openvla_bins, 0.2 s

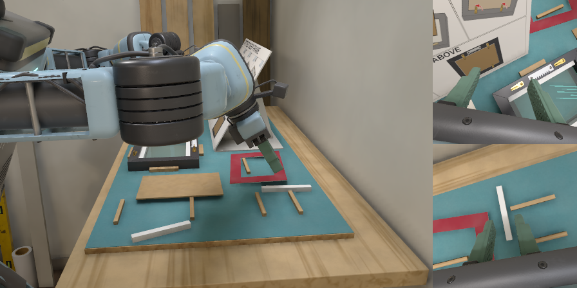R 120 38 774, 52 80 29, 1 34 -94, 29. L -49 -104 1075, 48 88 -2, -58 29 -76, 70. Base. Camera 384, -2 -94 -34

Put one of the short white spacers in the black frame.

131 139 133 129 128 128 67 128 128 128 128 128 128 162 128 128 128
